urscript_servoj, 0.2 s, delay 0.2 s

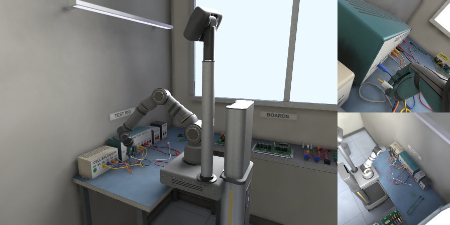R joints -3 42 14 99 -55 59 147, 508 12 52, 16 4 -99, -3 -100 -5, 7, tips 12 27 104, 18 47 105, 3 46 105. Torso joints 578. Base. Camera -375 999 625, 50 -84 -22, -86 -51 -2
servoj([-0.0605, 0.7278, 0.2453, 1.7218, -0.9572, 1.0229, 2.5667])
rq_move(233)
set_thumb([0.012, 0.027, 0.104])
set_index([0.018, 0.047, 0.105])
set_middle([0.003, 0.046, 0.105])
set_torso([0.578])
set_base([0.000, 0.000, 0.0000])

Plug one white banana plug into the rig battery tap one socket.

servoj([-0.0571, 0.7892, 0.2439, 1.6052, -0.9312, 1.0670, 2.5085])
rq_move(255)
set_thumb([0.014, 0.041, 0.100])
set_index([0.017, 0.039, 0.102])
set_middle([0.004, 0.041, 0.102])
